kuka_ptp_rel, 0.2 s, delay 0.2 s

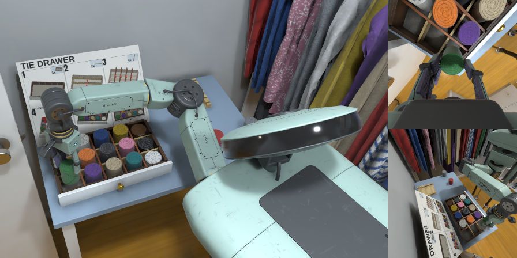R joints 22 112 -79 98 -67 97 -36, 647 249 131, 0 0 -100, -91 -41 0, 52. Torso joints 580. Base. Camera -74 469 1056, 49 -50 -72, -61 -78 12

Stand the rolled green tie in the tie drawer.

PTP_REL {A1 0.20, A2 -1.25, A3 -1.42, A4 1.34, A5 -1.43, A6 -1.51, A7 0.49}
GRIP(44.5)
